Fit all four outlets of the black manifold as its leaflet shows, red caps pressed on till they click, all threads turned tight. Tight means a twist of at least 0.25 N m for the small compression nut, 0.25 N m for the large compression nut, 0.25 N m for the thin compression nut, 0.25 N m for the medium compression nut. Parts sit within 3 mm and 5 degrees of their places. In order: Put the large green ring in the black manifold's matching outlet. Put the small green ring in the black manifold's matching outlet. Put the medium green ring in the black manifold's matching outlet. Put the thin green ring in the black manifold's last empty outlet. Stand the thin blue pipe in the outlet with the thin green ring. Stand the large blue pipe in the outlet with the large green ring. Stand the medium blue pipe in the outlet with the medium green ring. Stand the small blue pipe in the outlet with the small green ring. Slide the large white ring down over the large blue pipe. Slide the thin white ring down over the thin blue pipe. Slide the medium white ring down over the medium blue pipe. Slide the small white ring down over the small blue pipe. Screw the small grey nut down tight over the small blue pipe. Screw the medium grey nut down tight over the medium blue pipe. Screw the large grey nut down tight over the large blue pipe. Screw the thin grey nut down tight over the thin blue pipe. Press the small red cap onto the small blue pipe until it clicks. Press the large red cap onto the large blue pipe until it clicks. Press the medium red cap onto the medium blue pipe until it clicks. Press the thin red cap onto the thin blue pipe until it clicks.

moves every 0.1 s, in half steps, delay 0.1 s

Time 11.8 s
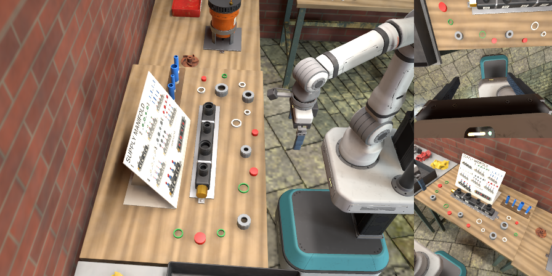C552 R568737436500600500502500600110e651672476

hold
B503500500
B512500500
B524500500
B534500500
B541500500
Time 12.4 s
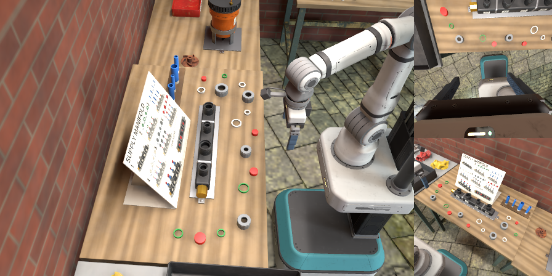C552 R561736436500600500502500600110e646672476

B546500499
B548500499
B547500499
B542500499
B533500499
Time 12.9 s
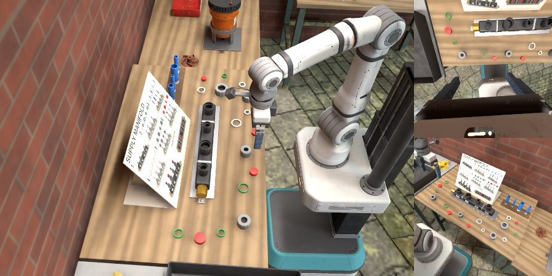C552 R537737436500600500502500600110e622672477

B523500499
hold
hold
hold
hold
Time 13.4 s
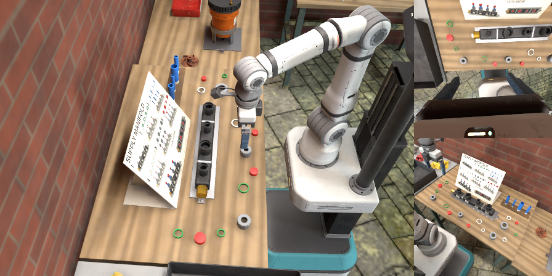C552 R529736436500600500502500600110e612672477

hold
hold
R504522501500500500460 B500500500
R504550501500502500460
R507580502500502500460
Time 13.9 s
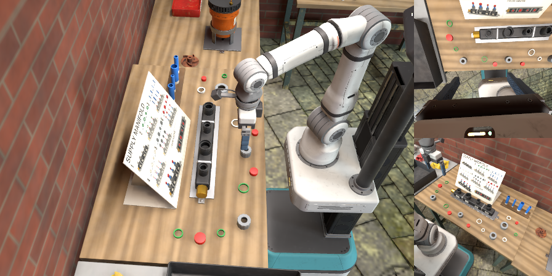C552 R529740437500600500502500600110e612672477

R511598501
R513608503500502500460
R511608503500502500461
R511608503
R511608501500502500500
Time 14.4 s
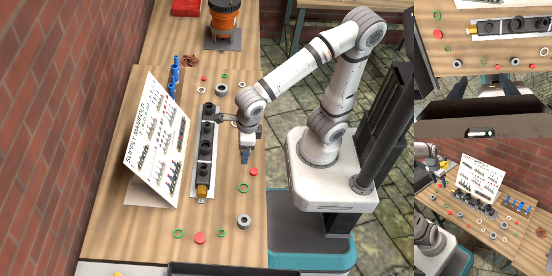C552 R532766437500600500504500600069e609672475

R513608501
R513610503
R513610503501502502500
R511606503
R509596502500502500500
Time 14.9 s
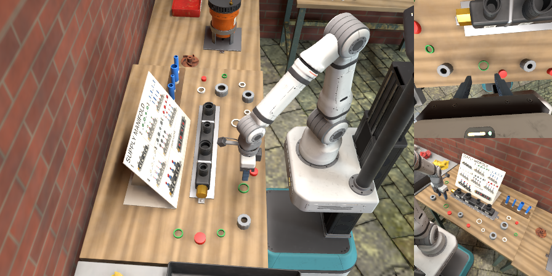C552 R535796438500600500506500600052e596672469

R507582502
R504560501498502501500
R504538499
R502516499
R500504500
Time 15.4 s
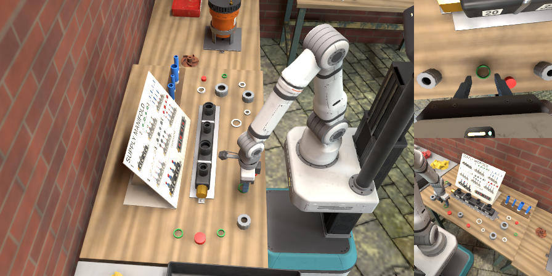C552 R536813438500600500507500600052e581676461

hold
hold
R500500500
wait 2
R498516501
R497532503
R497536503
R500528500
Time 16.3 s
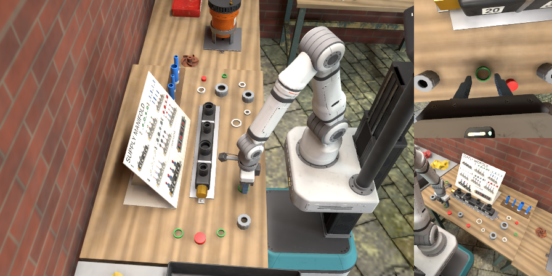C552 R536816438500600500507500600052e577678460

R502514499
R500504500
hold
hold
hold
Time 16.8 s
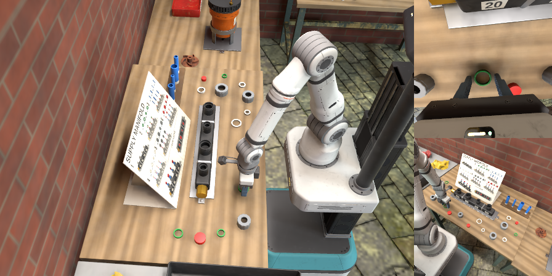C552 R536820438500600500507500600052e574679458

R500500500500500500483
hold
hold
hold
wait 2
R498488501
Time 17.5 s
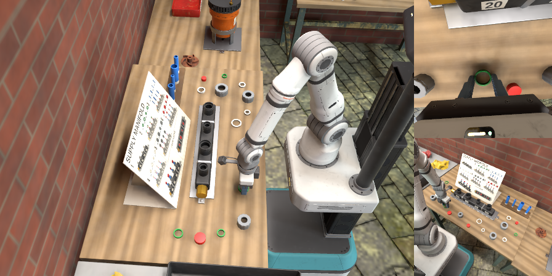C552 R536820438500600500507500600039e574679458

R497466503
R485446514
R469432531
R452430546
R440436557502500499500
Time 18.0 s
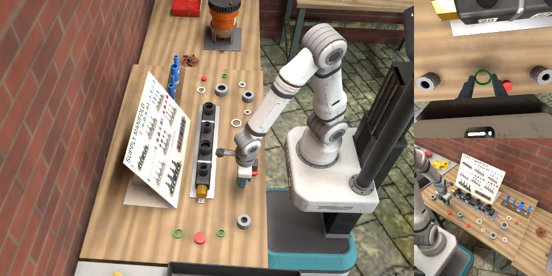C552 R532810441500600499507501600039e581676463

R434448565
R429456568
R427460569
R429462570
R432470565
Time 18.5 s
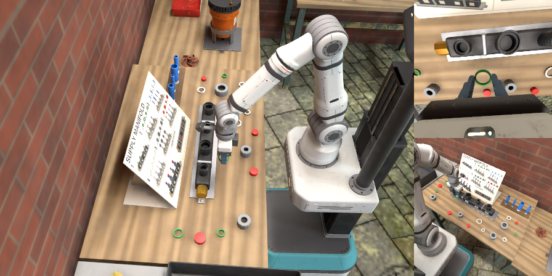C552 R515796458500600500507500600039e582675470

R439478559
R454490545
R470502528
R485508514
hold
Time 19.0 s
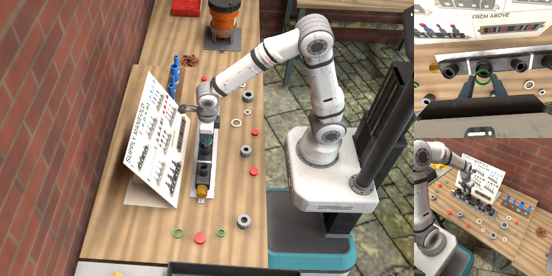C552 R501791471500600500507500600039e575677474

hold
hold
R500500500
hold
hold
R500512500
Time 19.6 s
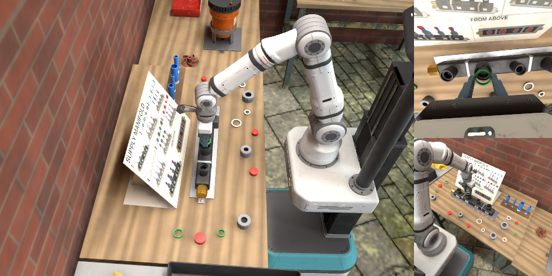C552 R500792472500600500507500600039e574678474

R499524502
R499526502
R501518502
R500512500
R500510500
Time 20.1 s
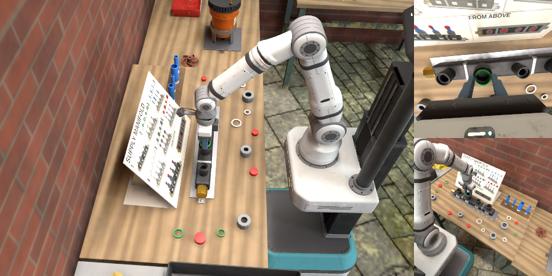C552 R500797472500600500507500600039e571679474

R500508500
hold
hold
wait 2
R500500500500500500510
hold
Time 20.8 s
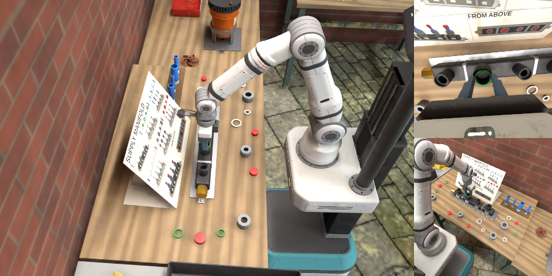C552 R500798472500600500507500600039e570679474

hold
hold
R501488496
R502470485
R506462459
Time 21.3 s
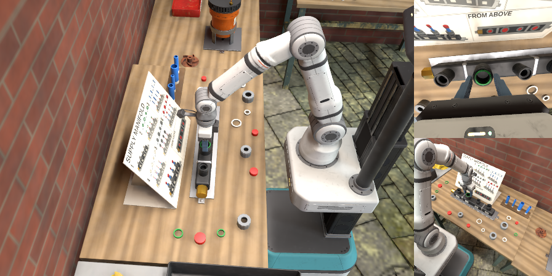C552 R500798472500600500507500600049e571679474

R513474422
R517490397
R520502385
R520508385
R520512385
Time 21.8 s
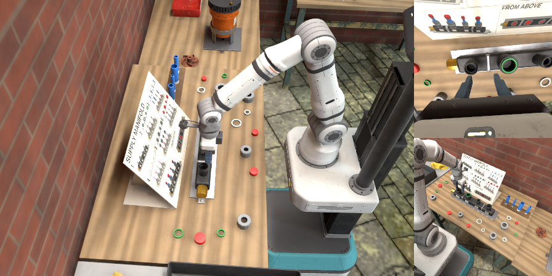C552 R504792452500600500507500600049e575677468

R518512386
R518512386
R518514386
R520518385
R518526388
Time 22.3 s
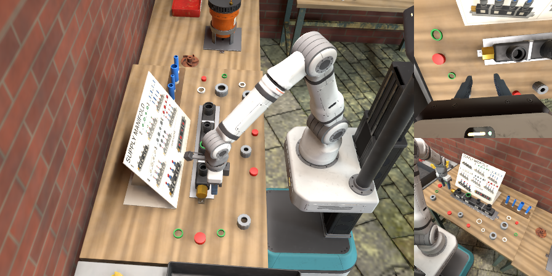C552 R509796422500600501507499600049e573680456

R518536392
R515548407
R512560427
R508560452
R502548477
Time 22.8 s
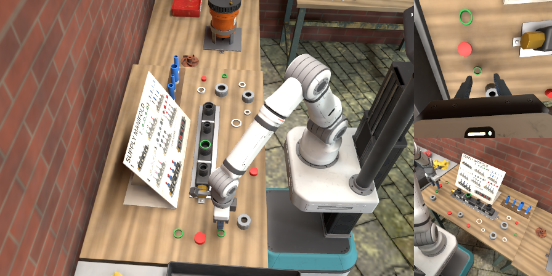C552 R513806396500600501507499600049e567687441

R500530494
hold
hold
hold
hold
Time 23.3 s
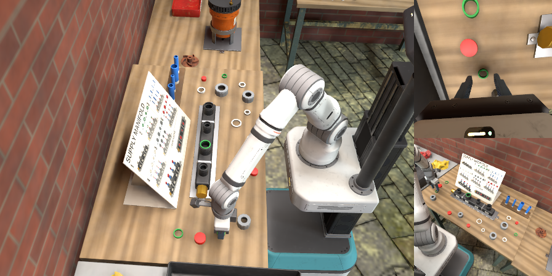C552 R514813393500600500507500600049e564690437

hold
R502516501500500500491
R502530501
R501534502
R500526500
hold
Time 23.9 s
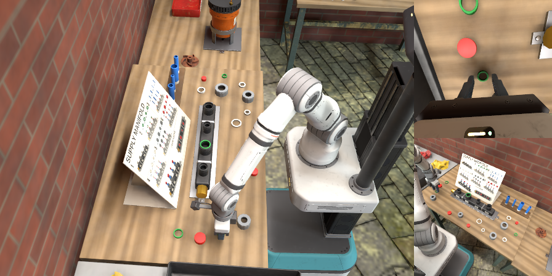C552 R514818393500600500507500600040e562692435

R500504500
hold
hold
hold
R500498500500500500483
hold
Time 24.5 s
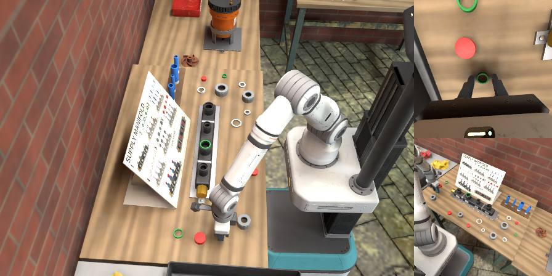C552 R514820393500600500507500600040e561693435

hold
hold
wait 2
R501488502500500500495
R498464507
R492440525
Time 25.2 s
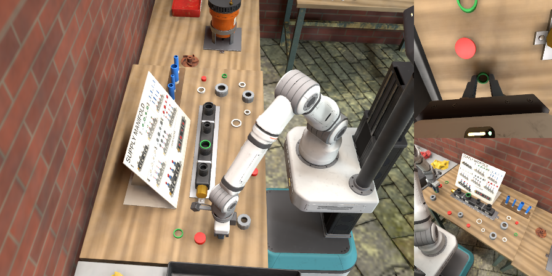C552 R514819393500600500507500600027e561693435

R485428553
R479430578
R475440593
R472450600
R471458603
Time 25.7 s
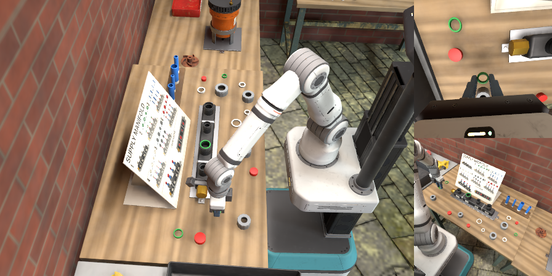C552 R509802409500600500507500600027e568684448

R471462605
R471464605
R472468600
R475476593
R480490573
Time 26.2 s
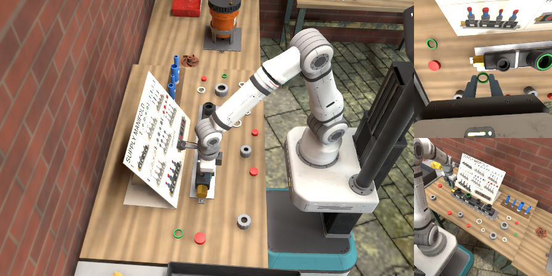C552 R502792436500600499507501600027e572679462

R487504547
R493510522
hold
hold
R500500500
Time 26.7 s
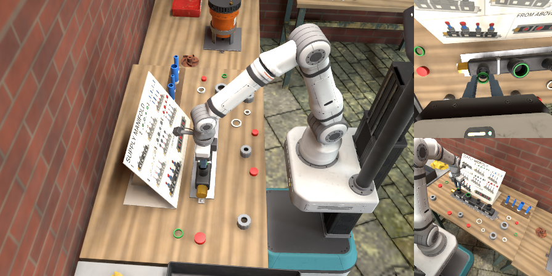C552 R499792447500600500507500600027e571679466

hold
hold
R500512500
R500524500
R499526502
R501518502
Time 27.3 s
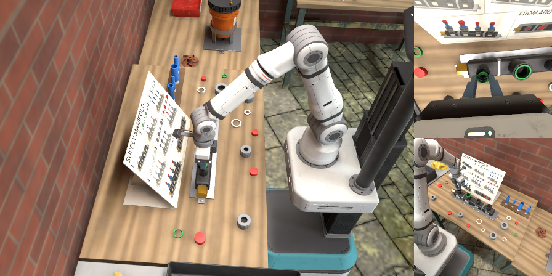C552 R498795447500600500507500600027e570680465

R500512500
R500510500
R500508500
hold
hold
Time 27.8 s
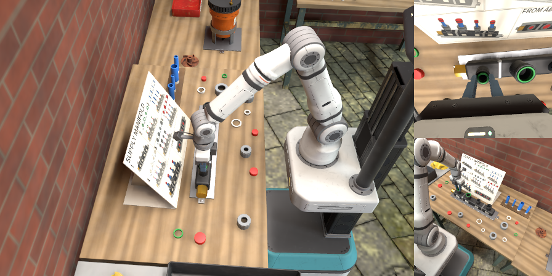C552 R498798447500600500507500600027e568681465

hold
hold
R500500500500500500518
hold
hold
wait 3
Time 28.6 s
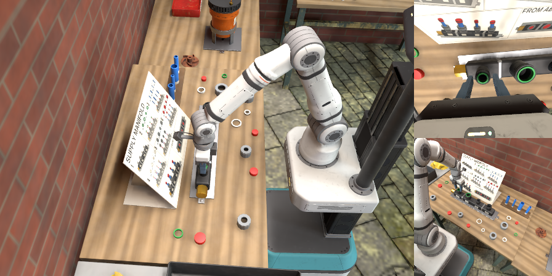C552 R498798447500600500507500600045e568681465

R498490494
R494470485
R486468460
R473486426
R460508401
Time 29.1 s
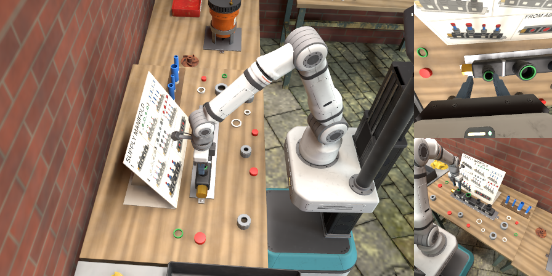C552 R496793441500600500507500600045e569680464

R456520394
R458524393
R460526395
R458530395
R459534397
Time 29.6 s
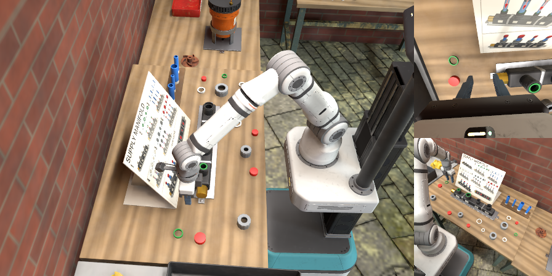C552 R485799414500600501507499600045e556690450

R463542406
R469550421
R478550446
R488540470
R496526491
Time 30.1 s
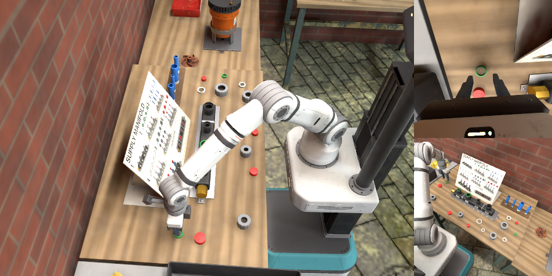C552 R478811393501600501507499600045e545704436

R499510498
hold
hold
hold
hold
R500516500
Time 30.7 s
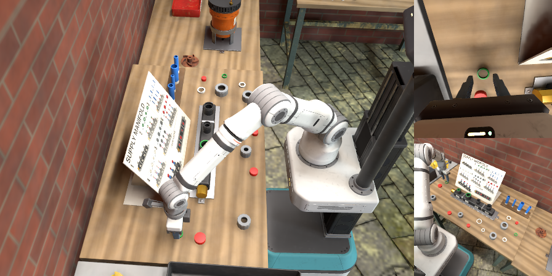C552 R477813392500600500507500600045e544706435

R500532500
R502534499
R502524499
R502512501
hold
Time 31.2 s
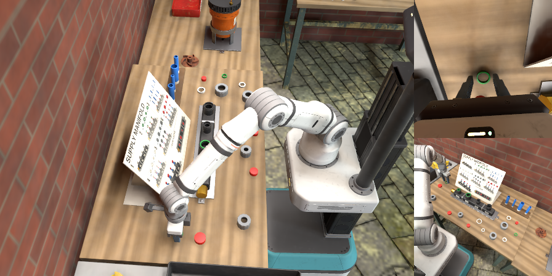C552 R477819392500600500507500600045e542709434

hold
hold
hold
R500500500500500500483
hold
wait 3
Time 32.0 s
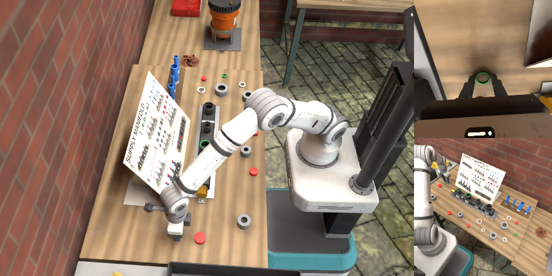C552 R477820393500600500507500600034e542709434

hold
R500488500
R499466504
R500444523
R501434551
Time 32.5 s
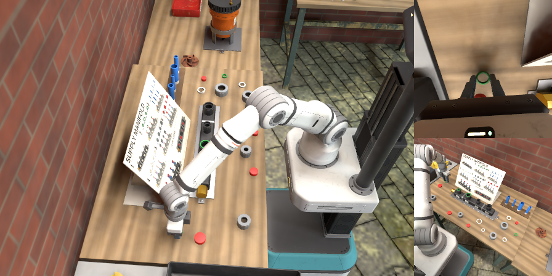C552 R477815393500600500507500600032e543707434

R502440578
R502458595
R502474605
R503482607
R505484608
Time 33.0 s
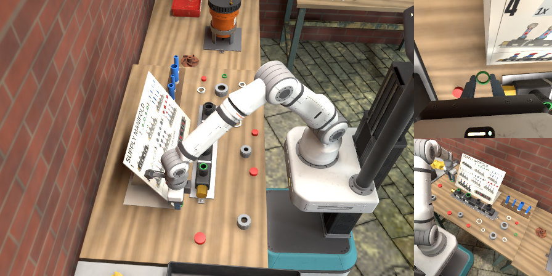C552 R478804416500600500507500600032e548696447

R507484608
R509484607
R511484607
R514484608
R515484608
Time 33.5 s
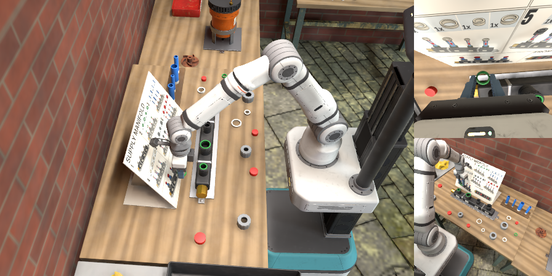C552 R480800444500600500507500600032e553689461

R517484607
R521484606
R525484605
R529484604
R530484602
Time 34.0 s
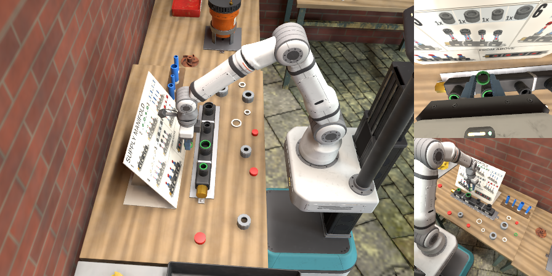C552 R485795473500600499507501600032e560684473

R534484601
R539484602
R541484601
R540484599
R542484599
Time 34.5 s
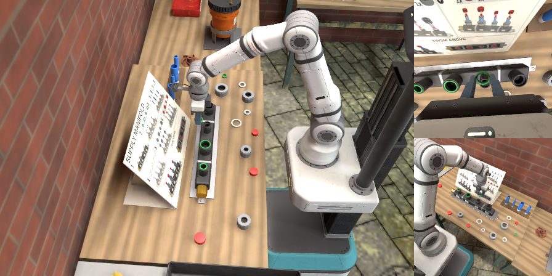C552 R495791500500600499507501600032e568680483

R539488593
R534496584
R527506563
R516514537
R506514517
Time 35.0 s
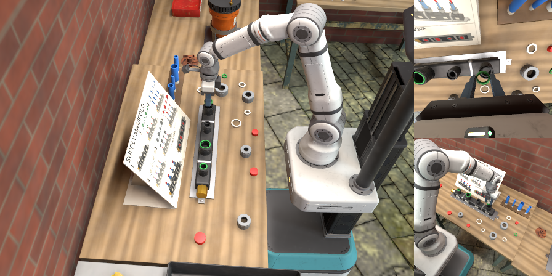C552 R503790521500600500507500600032e573679490

R502508506
hold
hold
R499500498
hold
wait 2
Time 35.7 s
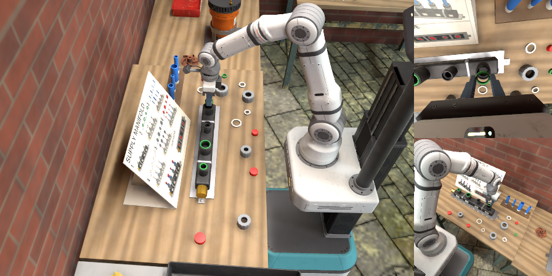C552 R504792522500600500507500600032e573679491

R500514500
R498526501
R499526502
R499518502
R500514500
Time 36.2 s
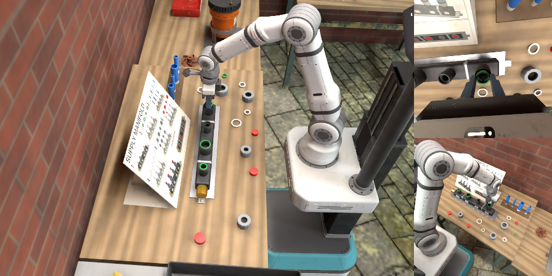C552 R503796522500600500507500600032e570681492

R500512500
hold
R502502499
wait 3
R500502500500500500510
hold
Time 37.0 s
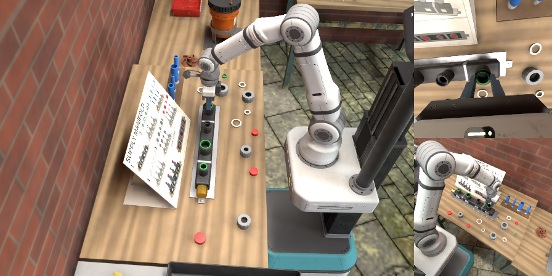C552 R503798522500600500507500600032e569681493

hold
hold
hold
hold
R501488504
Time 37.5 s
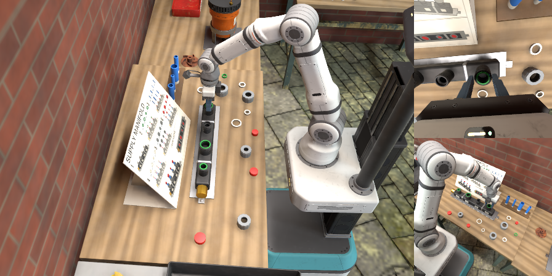C552 R503799522500600500507500600042e569681493

R504470514
R512468538
R521486573
R528508598
R530522606
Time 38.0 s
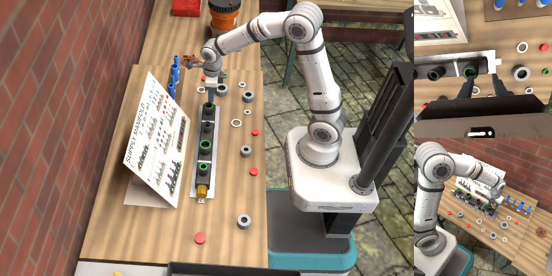C552 R506794533500600500507500600042e572680495

R530526606
R530528606
R530528606
R529528604
R529528604
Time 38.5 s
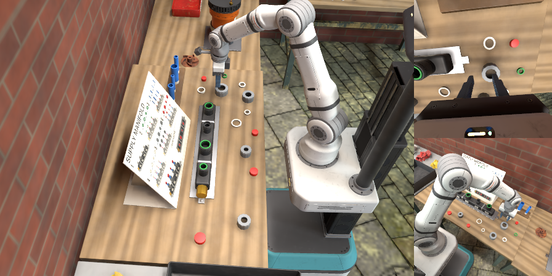C552 R514801561500600499507501600042e569686510

R529530604
R528532598
R524534585
R517532564
R510528537
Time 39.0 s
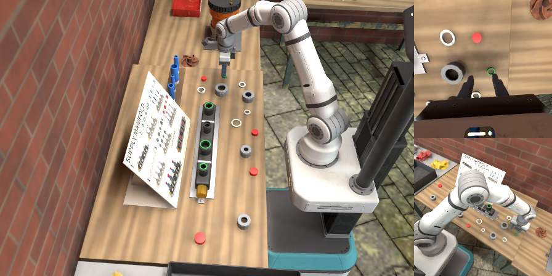C552 R521809586500600499507501600042e568695526

R505518517
R502508506
hold
R499500498
hold
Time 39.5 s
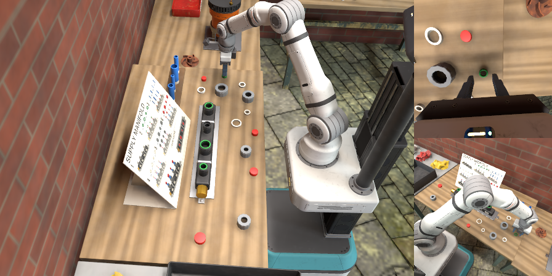C552 R522813590500600500507500600042e567699530

hold
hold
R501516502500500500494
R501532502
R501536502
R500526500
